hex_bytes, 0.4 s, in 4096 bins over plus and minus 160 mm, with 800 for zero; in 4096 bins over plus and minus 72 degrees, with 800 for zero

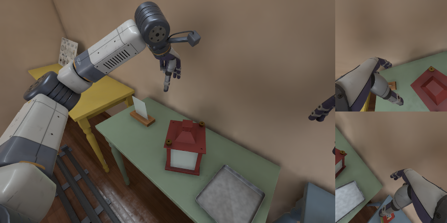R 368 243 231, 0 100 0, 36 0 93, 96, tips 15 -10 124, 24 102 125, 6 104 125, -10 40 67, -22 39 60. L 16 247 491, 0 100 0, -37 0 -93, 96, tips 15 10 124, 24 -102 125, 6 -104 125, -10 -40 66, -21 -39 60. Base. Camera 1402, 0 62 78, 100 0 0

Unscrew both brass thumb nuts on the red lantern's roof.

80080080080080080067C8008B08047FF7678017FF76B80080080080080080080083E8BC8BE8007FD97167E8007508047FF8998017FF894800800800800800800800800800800
